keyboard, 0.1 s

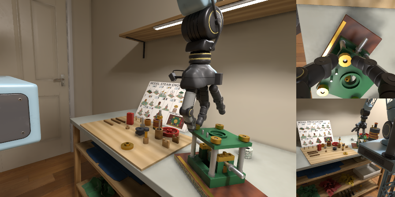R 156 131 435, 6 100 6, 73 -9 68, 21, tips 0 -25 176, 30 125 156, 0 20 178, -30 126 156. Camera 1096, 1 15 99, 100 -5 0

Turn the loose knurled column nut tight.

> x16 index 0 1 -1 middle 0 -6 -3
